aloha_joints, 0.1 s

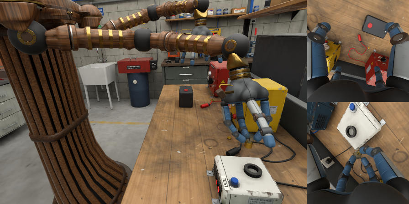R joints -36 86 93 74 -99 -65 -124, 861 -343 134, 15 -37 -92, 5 93 -37, 150, tips 0 -140 159, 21 0 182, 0 30 179, -20 0 181. L joints 37 107 -95 89 109 -82 24, 754 159 297, 2 -7 -100, -89 44 -5, 195, tips 0 110 179, 110 0 179, 0 -110 179, -110 0 179. Torso joints 371. Camera 653 -813 442, -17 91 -38, 98 16 -6
[0.651, 1.875, -1.651, 1.549, 1.901, -1.433, 0.411, 1.00, 0.000, 0.110, 0.179, 0.110, 0.000, 0.179, 0.000, -0.110, 0.179, -0.110, 0.000, 0.179, -0.624, 1.493, 1.631, 1.299, -1.724, -1.135, -2.170, 0.77, 0.000, -0.140, 0.159, 0.021, 0.000, 0.182, 0.000, 0.030, 0.179, -0.020, 0.000, 0.181, 0.371]

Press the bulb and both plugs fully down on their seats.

[0.651, 1.877, -1.650, 1.548, 1.902, -1.434, 0.411, 1.00, 0.000, 0.110, 0.179, 0.110, 0.000, 0.179, 0.000, -0.110, 0.179, -0.110, 0.000, 0.179, -0.600, 1.506, 1.629, 1.318, -1.721, -1.135, -2.214, 0.77, 0.000, -0.140, 0.159, 0.018, 0.000, 0.181, 0.000, 0.030, 0.179, -0.018, 0.000, 0.181, 0.370]
